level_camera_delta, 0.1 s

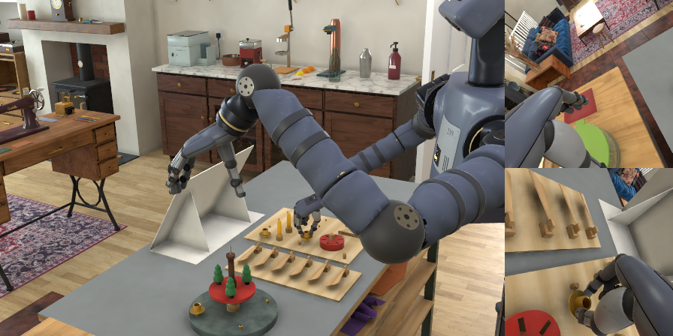R 147 884 1776, -3 98 21, -99 0 -15, 7, tips 15 29 124, 16 58 126, 6 44 71, -10 40 62, -21 40 56. L -89 409 1012, 0 100 0, 94 0 -35, 96, tips 15 12 123, 21 -106 124, 4 -106 125, -13 -107 122, -28 -104 102. Base. Camera 930, -1 35 94, 100 3 0

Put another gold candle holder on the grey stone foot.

R500477486500499500493t501515496i502486495m500500498r500500498l501500499 L500500499 B500500500
